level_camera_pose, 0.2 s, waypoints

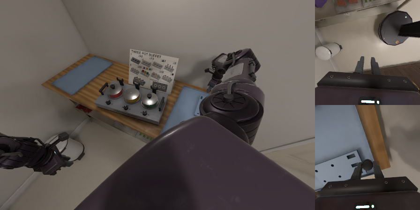R 432 644 602, 0 100 0, 65 0 76, 32. L -409 543 61, 0 100 0, 75 0 -66, 20. Base. Head -45 55. Camera 724, 0 82 57, 100 0 0
R608661400500600500565500576032 L398636265500600500575500434020 B500500500 E500500

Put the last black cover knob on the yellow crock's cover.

R608660400500600500565500576022
